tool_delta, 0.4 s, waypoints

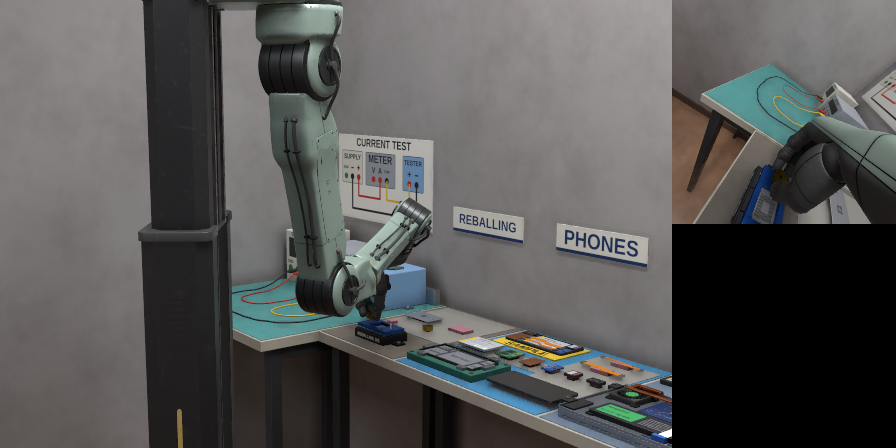R 77 522 2049, -1 100 2, -50 -3 87, 16, tips 20 37 149, 31 72 150, 8 71 150, -14 52 68. Base. Camera 578, 0 16 99, 100 1 0

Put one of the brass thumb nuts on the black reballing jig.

R500500504500500502485t501508498i499496499m500497499r500499500 B500500500
